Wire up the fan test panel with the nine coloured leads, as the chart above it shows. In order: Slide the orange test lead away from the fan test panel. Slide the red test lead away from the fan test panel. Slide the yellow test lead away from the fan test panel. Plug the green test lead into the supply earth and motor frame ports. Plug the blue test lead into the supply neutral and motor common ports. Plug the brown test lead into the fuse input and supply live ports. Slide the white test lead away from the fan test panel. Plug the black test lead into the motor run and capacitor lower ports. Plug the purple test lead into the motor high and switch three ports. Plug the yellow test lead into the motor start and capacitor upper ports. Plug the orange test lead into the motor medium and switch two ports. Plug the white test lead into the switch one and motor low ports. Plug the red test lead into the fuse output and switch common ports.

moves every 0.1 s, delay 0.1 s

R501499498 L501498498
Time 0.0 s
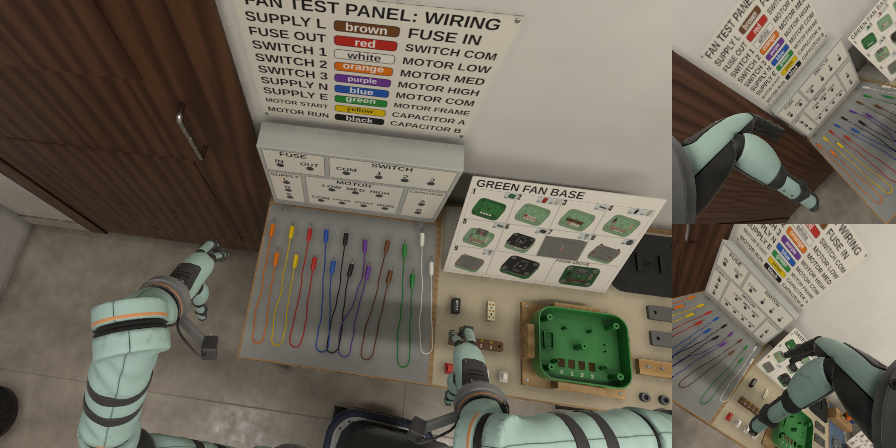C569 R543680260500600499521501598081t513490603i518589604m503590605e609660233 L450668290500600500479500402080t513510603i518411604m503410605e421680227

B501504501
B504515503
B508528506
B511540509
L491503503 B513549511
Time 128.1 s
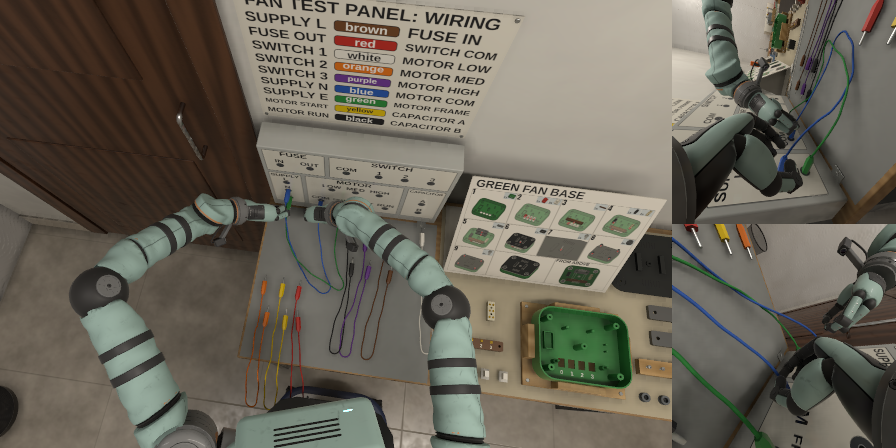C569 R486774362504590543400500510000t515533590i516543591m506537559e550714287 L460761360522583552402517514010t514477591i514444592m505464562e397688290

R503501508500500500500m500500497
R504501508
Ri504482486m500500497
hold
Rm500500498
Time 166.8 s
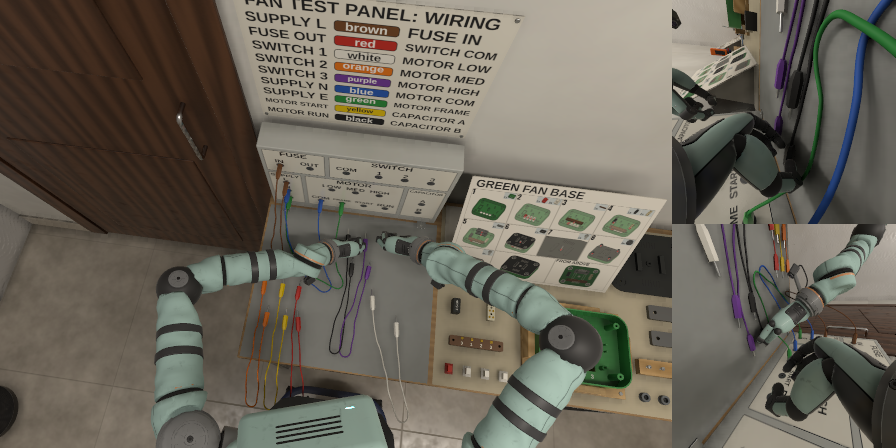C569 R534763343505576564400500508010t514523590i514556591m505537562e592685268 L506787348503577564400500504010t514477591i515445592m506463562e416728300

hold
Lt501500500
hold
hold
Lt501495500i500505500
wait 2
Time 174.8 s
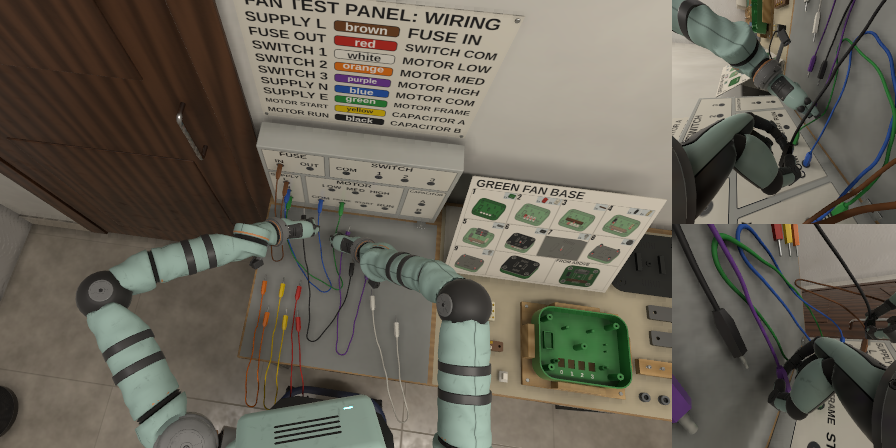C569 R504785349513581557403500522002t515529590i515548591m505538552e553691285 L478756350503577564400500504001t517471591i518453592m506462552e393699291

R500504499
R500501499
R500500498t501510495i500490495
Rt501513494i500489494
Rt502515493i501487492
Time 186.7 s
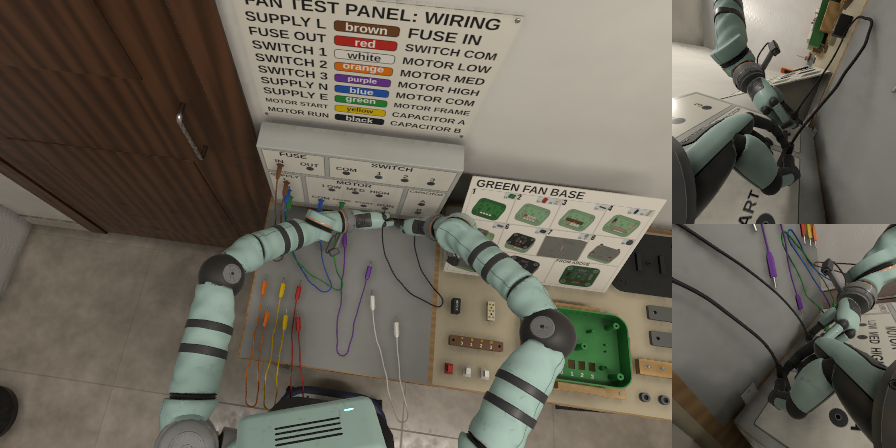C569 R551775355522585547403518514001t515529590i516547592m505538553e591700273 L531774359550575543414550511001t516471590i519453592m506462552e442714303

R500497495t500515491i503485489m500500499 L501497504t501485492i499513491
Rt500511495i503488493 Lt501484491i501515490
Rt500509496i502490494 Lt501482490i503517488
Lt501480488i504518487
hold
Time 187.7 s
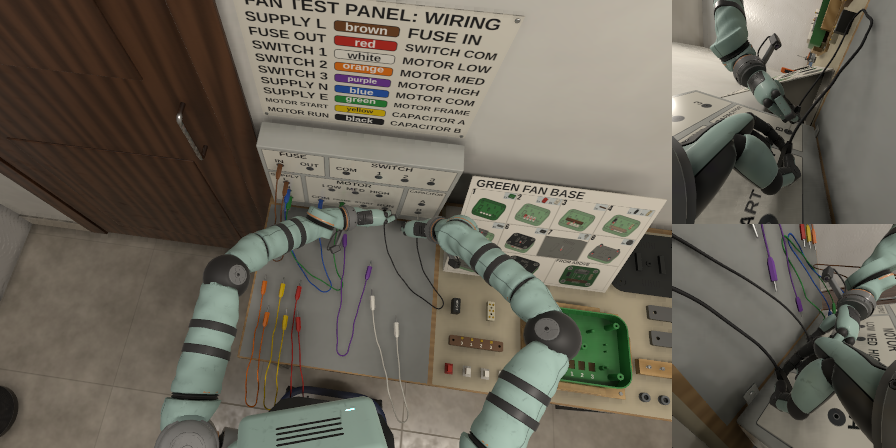C569 R551775353522585547403517514001t513529590i515547592m505538552e592699273 L531773361550575543414550512001t516471590i516453592m506462552e443714303

hold
hold
R501497498
R503496497
R502497499
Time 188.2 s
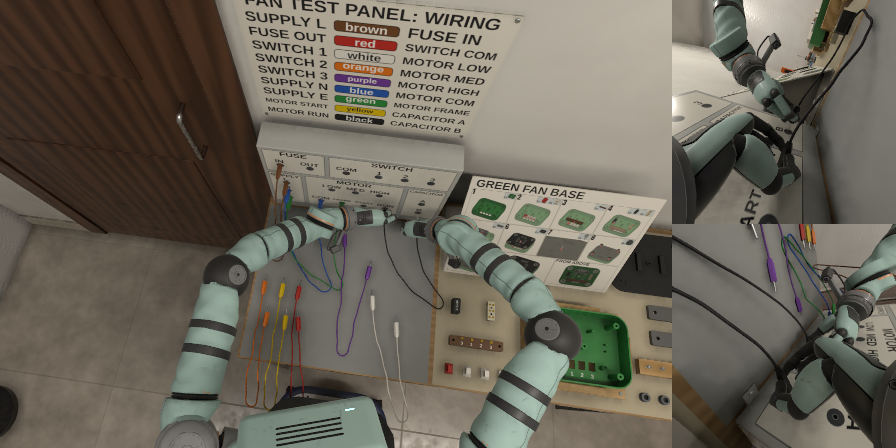C569 R551775353522585547403517514001t513529590i515547592m505538552e592699273 L531773361550575543414550512001t516471590i516453592m506462552e443714303

R500498502
R500499503 Lt500481489i504519486
R500499504
R499498504
R499498504
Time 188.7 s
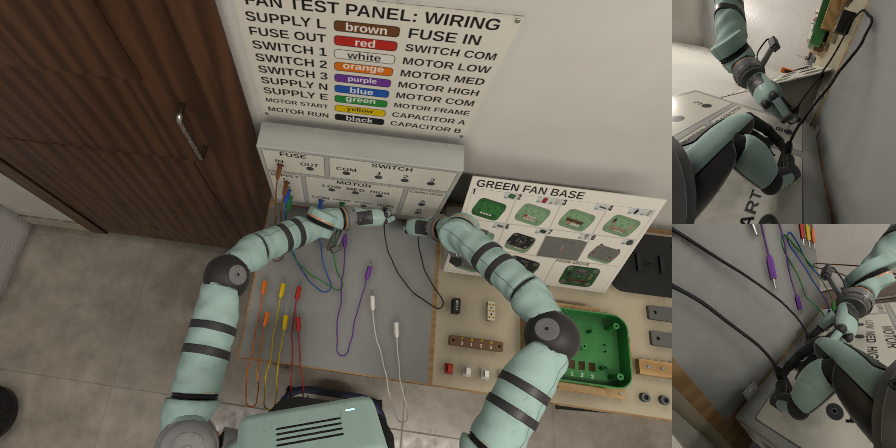C569 R552774354522586547403518514001t513529590i516547592m505538552e592700273 L531773360550575543414550512001t516471590i516453592m506462552e443714303

R499498504t501512494i502488492m500500501
Rt501514493i503487491e496502503
Rt501515492i503485490
Rt501517491i502484489
R500498503500500500500t502519489i504482487
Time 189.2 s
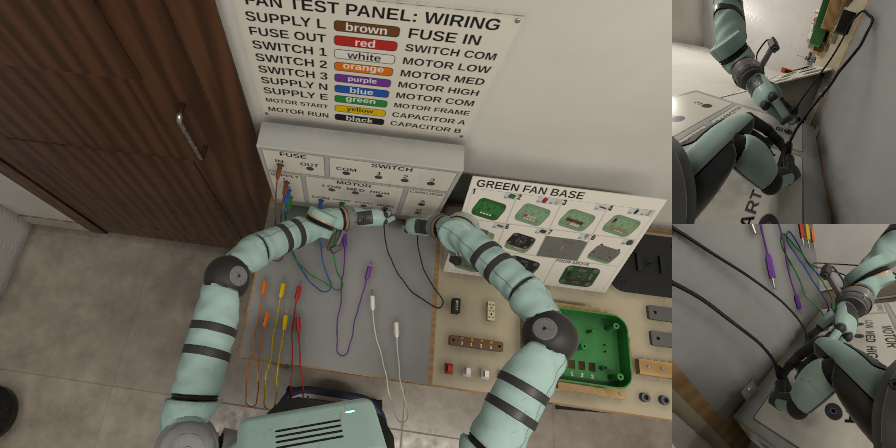C569 R552774355522586547403518514001t514529590i516547592m505538553e591700273 L531773360550575543414550512001t516471590i516453592m506462552e444715303

R500498502t502520488i504482486
R499499500
R498499498
R498500495
R498500494t502518490i504483487
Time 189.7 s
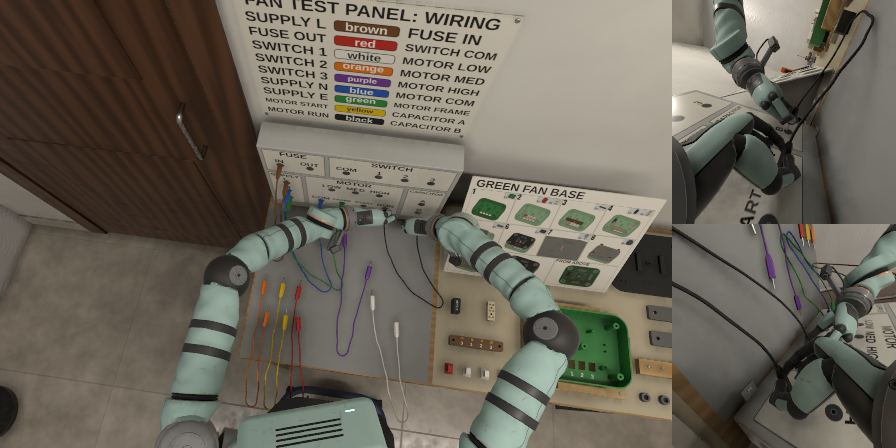C569 R552775354522586547403517514001t514529590i516547592m505538553e592699273 L531773361550575543414550512001t516471590i516453592m506462552e443714303

R498499496t501513493i503486491m500500499
Rt500509496i502490494
Lt499481489i504519485
hold
hold
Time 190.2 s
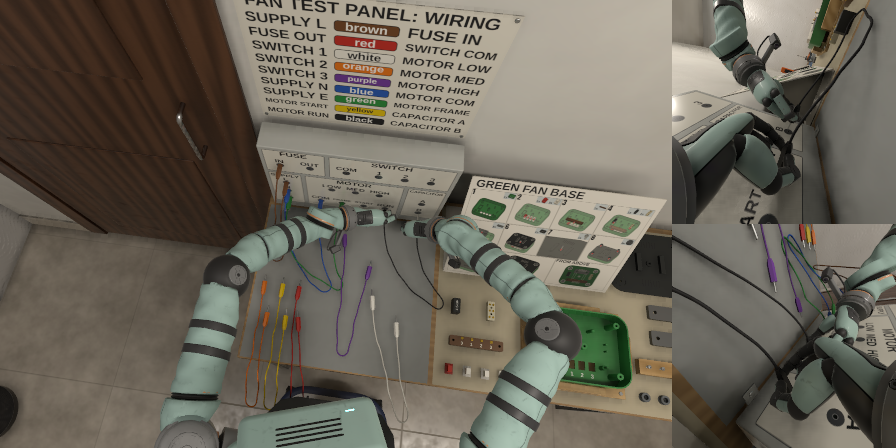C569 R551775353522586547403517514001t513529590i515547592m505538552e592699273 L531773361550575543414550512001t516471590i516453592m506462552e443714303

R499500500
R499501501
R499500501
hold
R499499500
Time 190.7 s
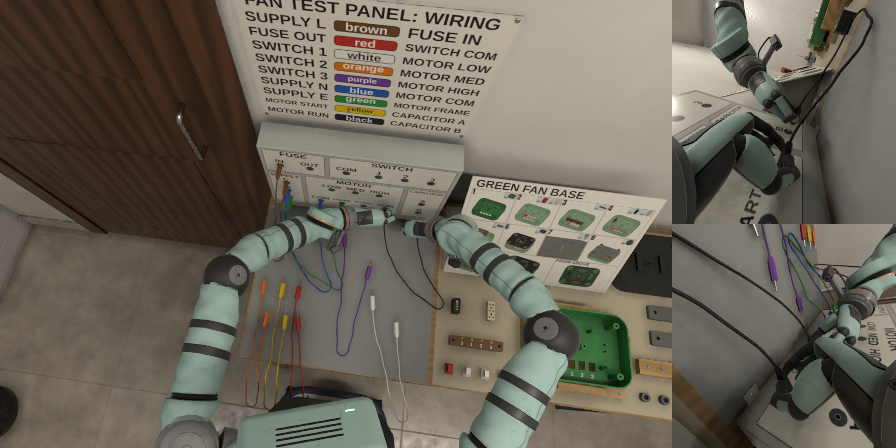C569 R551775354522586547403517514001t512529590i515547592m505538552e592699273 L531773361550575543414550511001t516471590i516453592m506462552e443714303

hold
hold
hold
R500498499
R500498501
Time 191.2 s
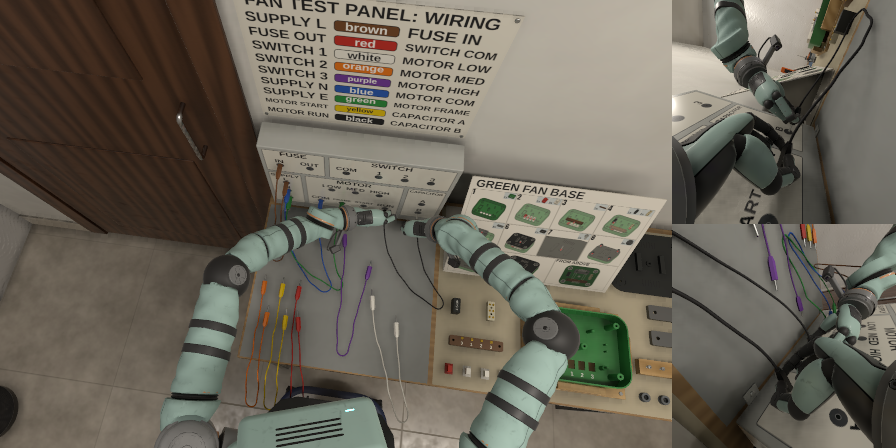C569 R551775354522586547403517514001t512529590i516547592m505538552e592699273 L531773361550575543414550511001t516471590i516453592m506462552e443714303

R500498503
R499499504
R499498504
Lt498481489i504519484
hold
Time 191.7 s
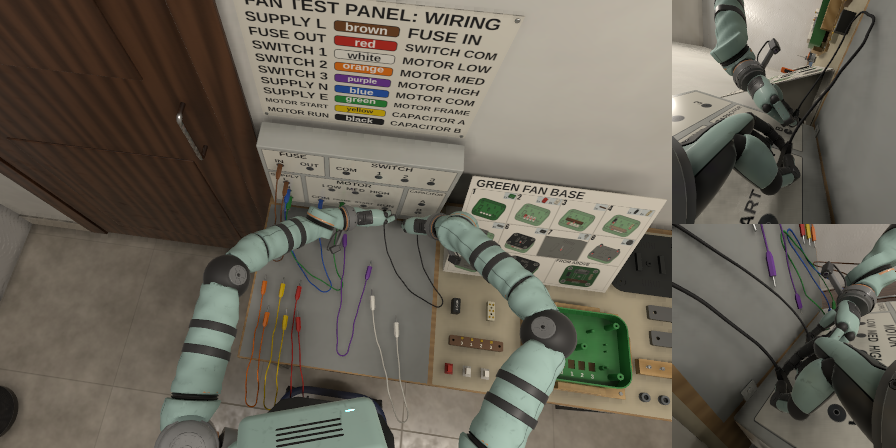C569 R552775355522586547403517514001t513529590i516547592m505538552e591701274 L531773361550575543414550511001t516471590i516453592m506462552e443714303

R499499500t502512495i502489493m500500501
Rt503514493i503487491
Rt503516491i503485489
R498498502t502512493i502488492
R499497505t502512494
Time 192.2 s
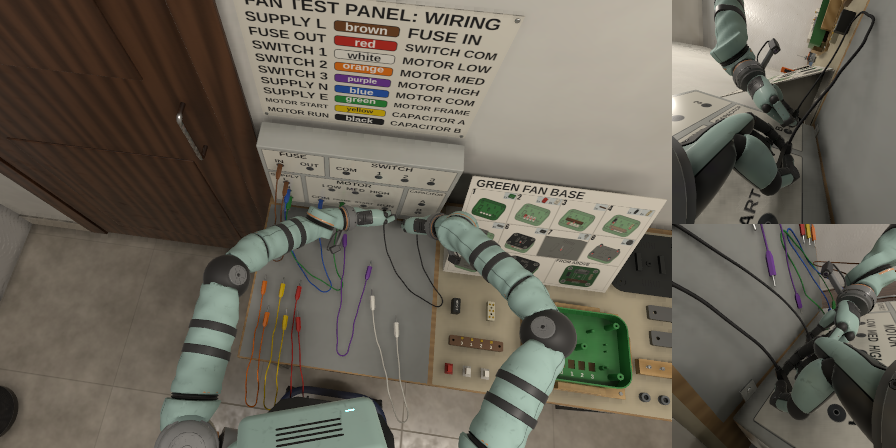C569 R551775356522586547403517514001t513529590i515547592m505538553e591701274 L531774361550575543414550511001t515471590i516453592m506462552e443714303

R499498506t502514493i503486491
R500499505t502516491i504484489
R499498503t502518489i504483487
Rt502520488i504482486
hold
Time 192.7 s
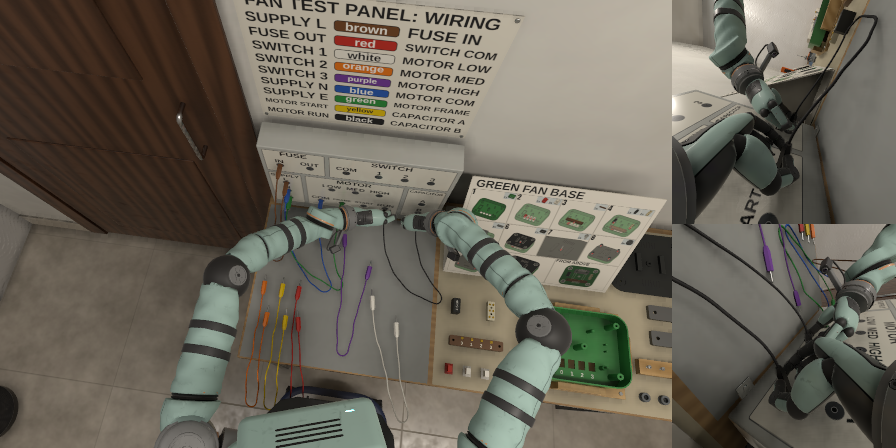C569 R551775357522586547403517514001t514529590i516547592m505538553e590702275 L531773361550575543414550511001t515471590i516453592m506462552e444714303

hold
R499499500t501510495i502490494 L499498500t499490495i502511493
R499499499t500499500i500499500 L499498499t499500500i500501500
Ri500501500 L499498499t500501500i500499500
R499499497t500498500i500502500 L499498497t500501500i500498500
R499498491t500498500i500502500e501494498 L498498491t500502500i500498500
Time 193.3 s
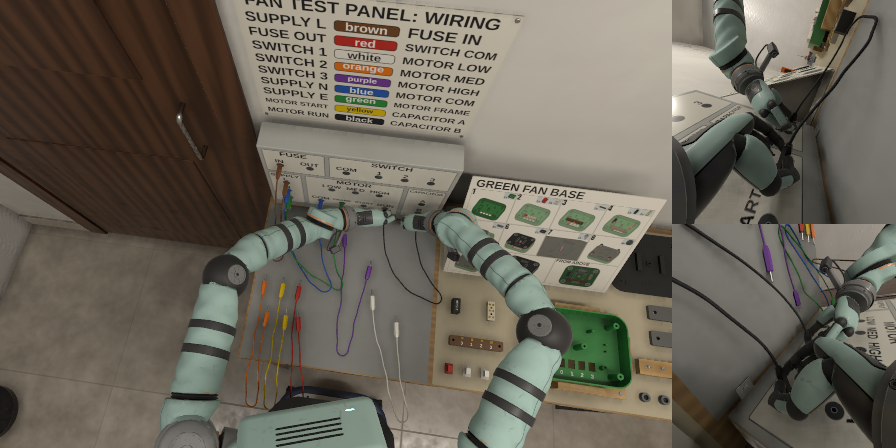C569 R551775357522586547403517514003t514527590i515548592m505538553e590702275 L531773360550575543414550511003t514472590i516452592m506462552e443714303

R498496485i500502500 L497498484i500498500
R498495483 L496499482t500502500
R498496485i500502500m500500501 L496498484i500498500m500500501
R499497491t500501500i499502500m500499504 L498498491t500499500m500501505
Rm500498506 Lm500500506
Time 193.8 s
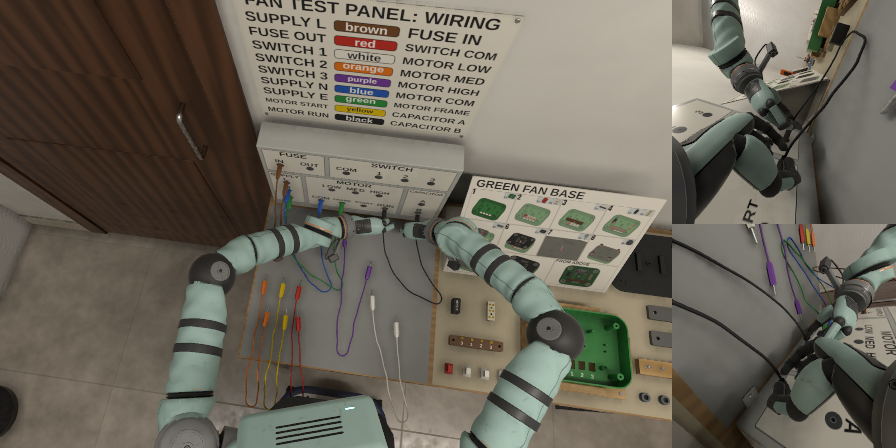C569 R551774351522585547403517514007t514525590i515551592m505538553e593696271 L530773354550575543414550511007t514475590i515449592m506462553e435715304

Rm500499506 L500499498m500500505
Rm500500505 Lm500500505
Rm500500502
Rm500500502 Lm500501503
Rm500500502 Li499500499
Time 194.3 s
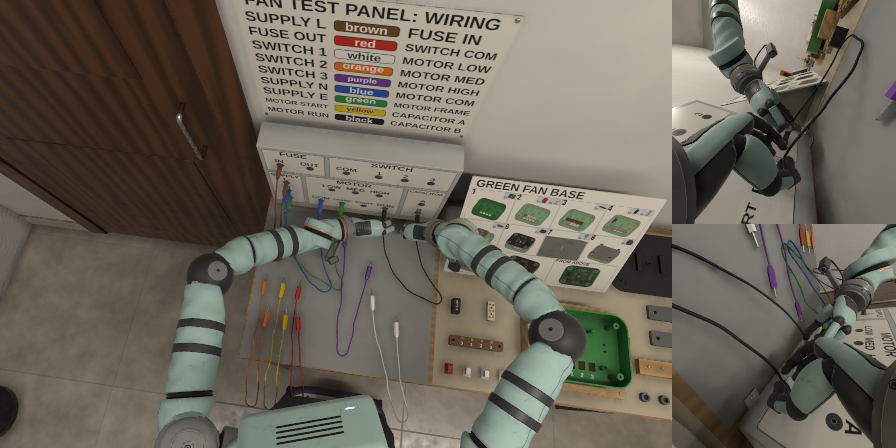C569 R551774351522586547403517514006t514526590i515552592m505536560e593696271 L530774354550575543414550511005t514473590i515448592m506463560e435715304

L499498498m499500501
R499498498
R499497498 Lm500500501
L499498498
hold
hold
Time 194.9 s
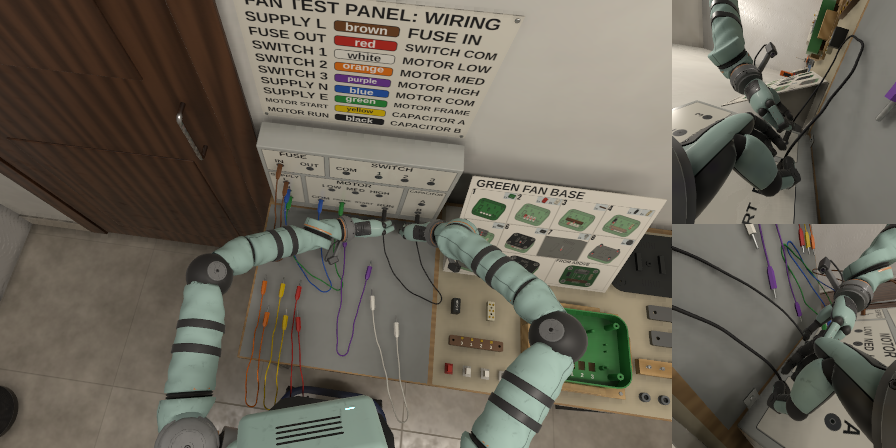C569 R551774350522586547403517514006t514526590i515552592m505536562e593696271 L530773353550575543414550511005t514473590i515448591m506463562e434715304

Rt500504500i501494499 L499498499t500496500i500504500
R500499500
Rt500504500 L499498499t500496500i500504500
R499498500t500503500i500495500 L499499500t500497500i500505500
R499498500i500496500 L500499500
R499498500t500503500i500496500 Lt500497500i500505500
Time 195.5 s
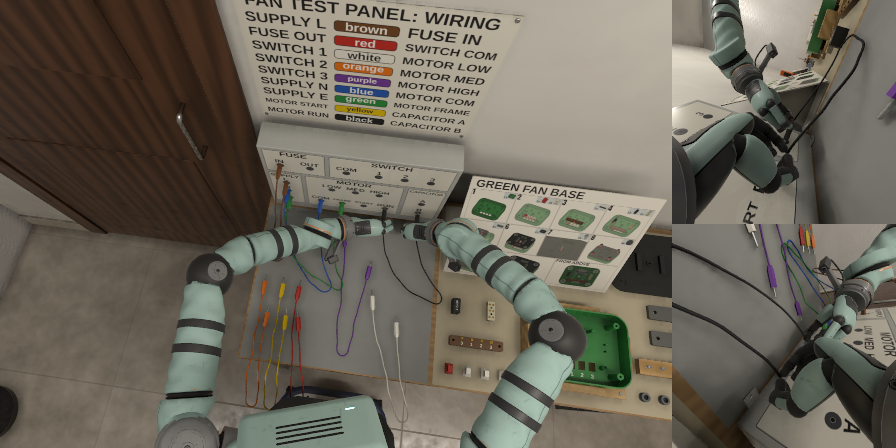C569 R551774351522586547403517514000t514530590i516546591m505536562e593696271 L530773354550575543414550511000t514469590i515452592m506463562e435715304

R499498500t500503500i500496499 L499498499t500497500i501505499
Rt500504500i500496499 L499498500t500496500
R500499500t500504500i501496499 Lt500495500i501505499
R500499501t500505499i500498499 L500499501t501496497i501505497
R500499504t501504497i501496497 L500499504t501488492i502512491m500500498
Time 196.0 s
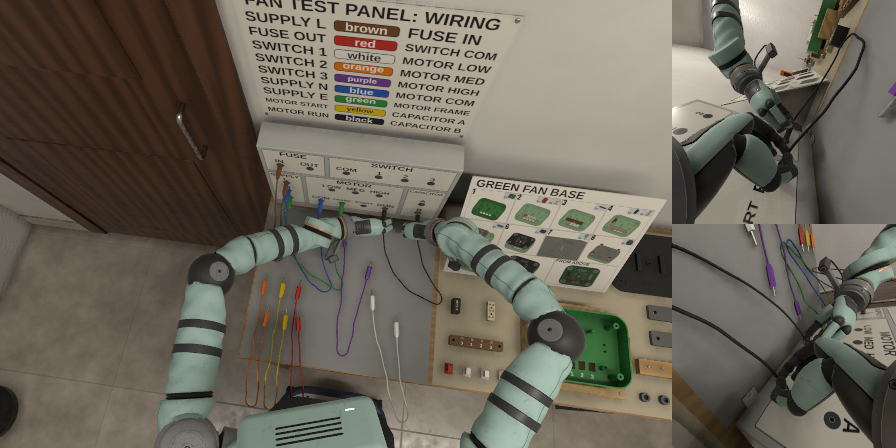C569 R551774351522586547403517514000t514533591i516543592m505536562e592697272 L530773354550575543414550511000t515467592i516456593m506463562e436715304

R501500506t502512492i503489492m500500498 L500500506t503481486i504518485m500500497
R501501509t503518487i504483487m500500497 L501501508t503479486i504519485
R501501511t503521486i504482486 L501501509t503481487m500500497
R502501512m500500497 L500501510i504517487m500500497
R502502513m500500497 L500502511500500500500
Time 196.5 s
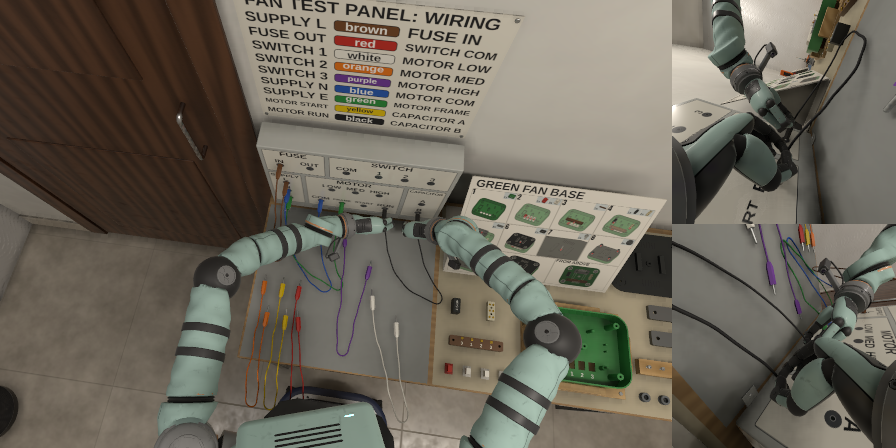C569 R551774353522586547403517514000t515533590i516542591m505537560e591700273 L530773356550575543414550512000t516465589i516458590m506463559e440715303

L500503510t502483489m500500497
Rt503520486i504482486m500500497
Lm500500497
Rm500500497
R502501508 Li504516488
R502500503t502514491i503489491m500500501 L498499502t500489494i502509493m500500501
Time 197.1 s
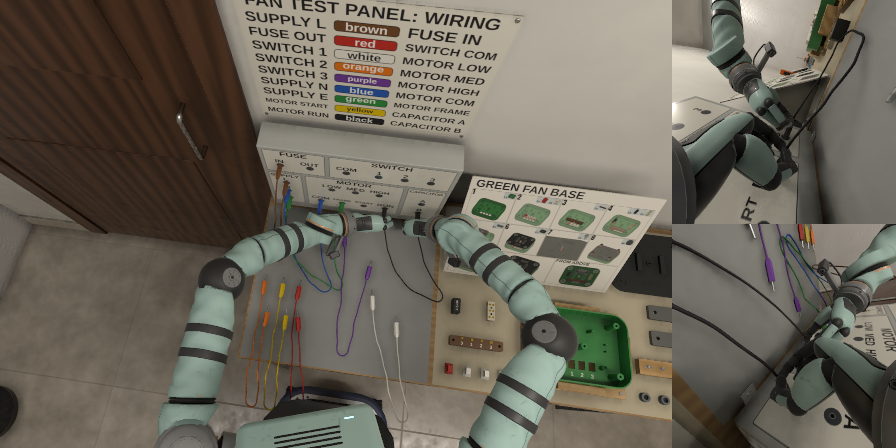C569 R551774353522586547403517514000t515533590i516542591m506537555e591700273 L531774357550575543414550512000t516464588i516459590m506463554e441716303

R502499498t500501497i500502498m500500505 L496498499t499502500i500496499m500500504
R502499497t499491501i498512500m500500504 L495497498t498511502i498487501m500502505
R502498497t500489502i498513501m500500506 L496496497t498514502i498486501m499500507
R500494494t500487503i498513502 L495493495t498515503i497487502
R498490491t500495500i499506501 L494490492t500506501i499493501
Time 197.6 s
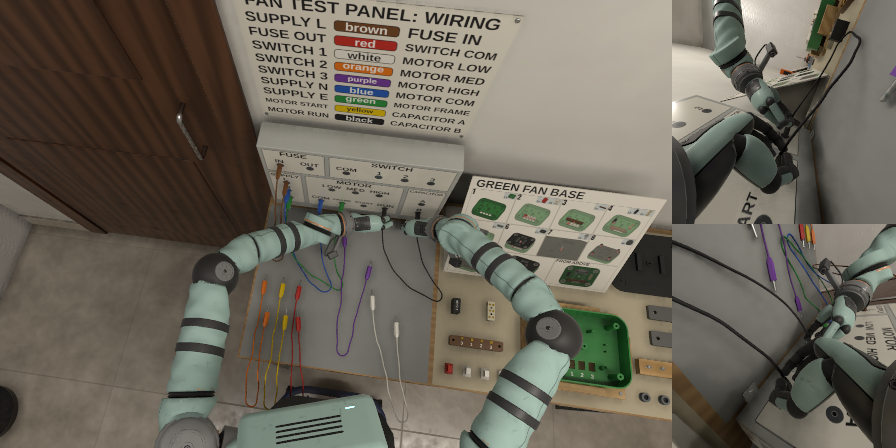C569 R552774353522586547403517514004t514528590i515551591m506536559e593698272 L529774357550575543414550512002t515472590i515449591m506465559e437715304

R494485485i500501500e501485495 L491487487t500501500i500499500
R491483478e500476493 L488485482500500500500i500502500e479492500
R484483467502501501500i500498500m500500501 L486485480501498503500t500499500
R479485460504502502500 L485486479502497507500
R481490464503502503500 L488490481502498507500
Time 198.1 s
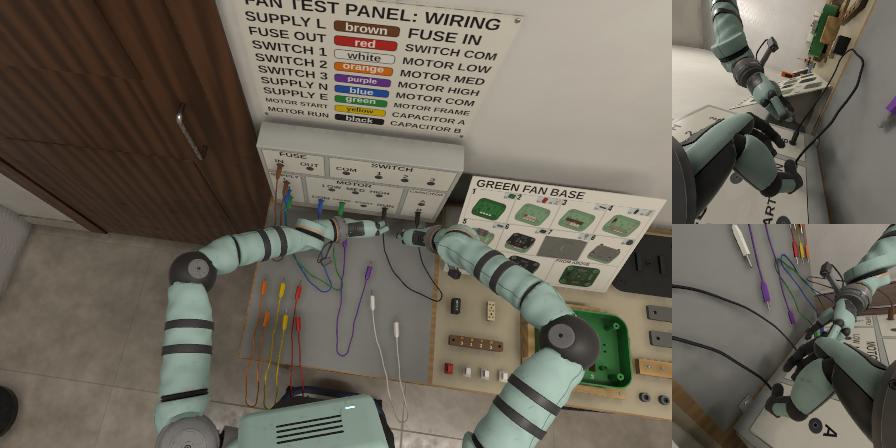C569 R547767341522584549403516516011t514523590i514556591m506536562e591680266 L523767349546576545412547510011t514477590i514444592m505463562e421715303

R484494473502501502500 L491493486502499505500
R486496478502501502500e475476500 L493495490502499505500e489515496
R488496480502502502500e490488498 L493495492502499505500e491512496
R486497479502502502500e493493499 L491495492502498506500e491508497
R474498476504502502500e483492503 L483496492504496510500e488502496
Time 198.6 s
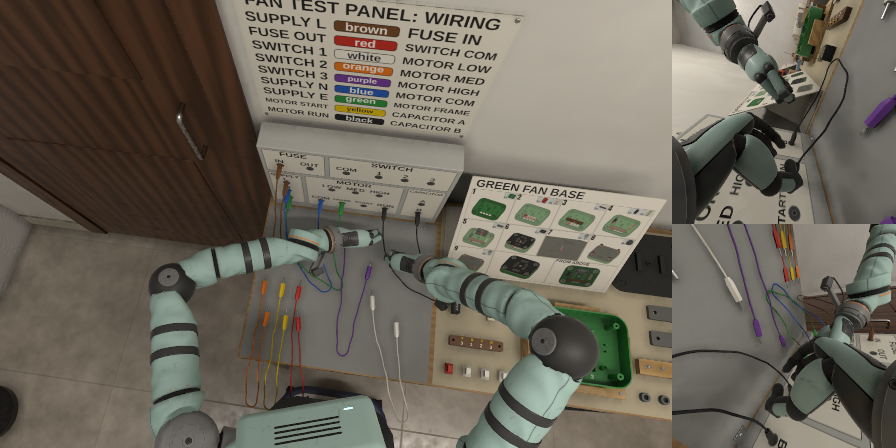C569 R539764328519583553403510520011t514523590i514555591m506536563e580666264 L518764344536579550407536509010t514477591i514444592m505463562e412724300

R463501478506503503500e472495510 L475500494506494514500e487497496
R462506491506503503500 L474506501507494515500
R469513504505503503500 L478512507506494515500
R480516508504502503500 L486515510505495514500
R489514507503501503500 L494514510504496511500
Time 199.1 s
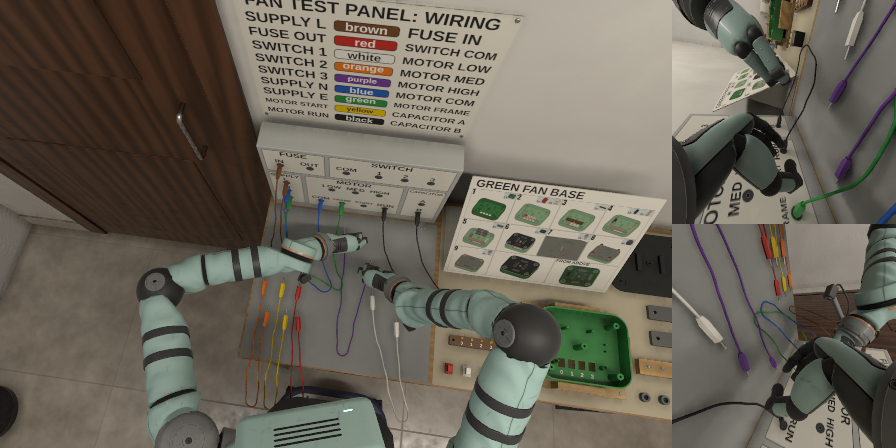C569 R521768323519578560403503526011t514523590i514555591m506536563e564668272 L505768345509579561401510502010t514477591i514444592m505464562e409723299

R495510505503501502500 L499510506503497507500
R498505502 L500505502502498504500
R499502499 L500501500501499502500
hold
hold
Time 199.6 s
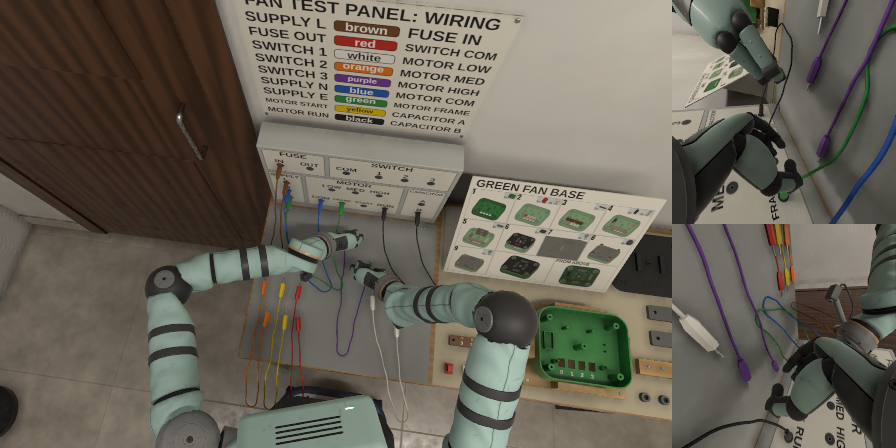C569 R519773325518577562404500527011t514523590i514555591m506536563e563672275 L504772348499577564400501498010t514477591i514444592m505464562e412724300

hold
hold
R500498499
R501498500 L501499499
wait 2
R500503499 L500503498
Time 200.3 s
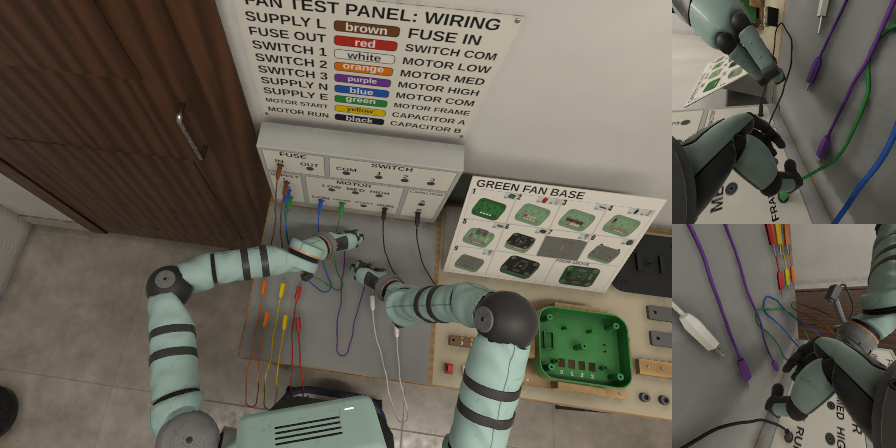C569 R519773326518577562404500527011t514523590i514555591m506536563e563672275 L504773348499577564400501498010t514477591i514444592m505464562e412724300

R500508499 L500507498
R500514499500499500500 L501513498
R500518499 L501519497500501500500
R500519499 L501520497
R500518499e503521509 L500518498
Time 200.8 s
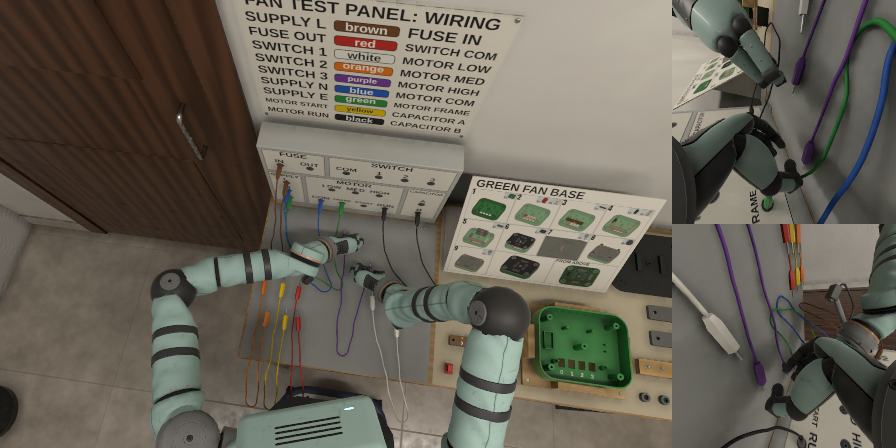C569 R519782326517577562404500526011t514523590i514555591m506536563e563680279 L504781348500577564400501499010t514477591i514444592m505463562e413730299

R500514498e504518506 L499514498
R500510498e501515505 L500510498
R500507499e499511504 L501506499
R500504499e501506502 L500504499
Re500506502
